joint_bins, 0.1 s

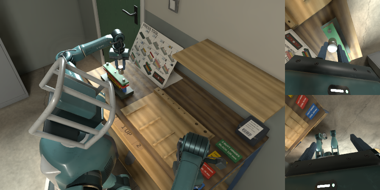R joints 140 43 -109 105 -51 98 -121, 375 -181 337, 0 0 -100, 0 -100 0, 110. L joints 78 115 -66 99 -83 102 62, 218 610 201, 0 0 -100, -97 24 0, 31. Torso joints 337. Base. Camera 194 -481 1055, 10 70 -71, 99 -14 0

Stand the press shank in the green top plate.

128 128 128 128 128 128 128 255 127 130 125 119 128 125 127 46 128 128 128 128
